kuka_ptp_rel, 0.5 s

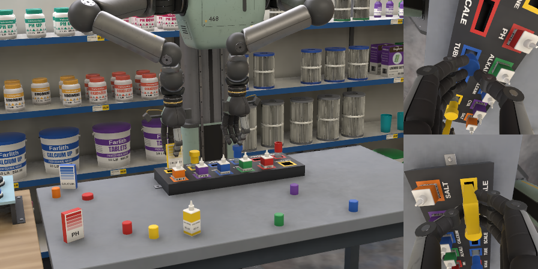R joints 81 59 -114 122 -66 -18 -30, 347 -285 103, -2 0 -100, -100 1 2, 11, tips 0 -15 143, 23 14 146, 0 14 146, -23 14 146. L joints 83 -2 -111 100 -70 -10 25, 349 -71 116, 0 -1 -100, 97 24 0, 8, tips 0 14 145, 23 -12 146, 0 -12 146, -23 -12 147. Torso joints 913. Base. Camera 2028 -773 608, -91 32 -25, 33 94 -3

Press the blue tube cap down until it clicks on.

R: PTP_REL {A1 -1.62, A2 -1.51, A3 -0.33, A4 -2.66, A5 0.92, A6 0.45, A7 -1.23}
R: GRIP(0.2)
L: PTP_REL {A1 -1.04, A2 -0.28, A3 -0.88, A4 -1.19, A5 0.84, A6 -0.74, A7 -0.87}
L: GRIP(8.9)
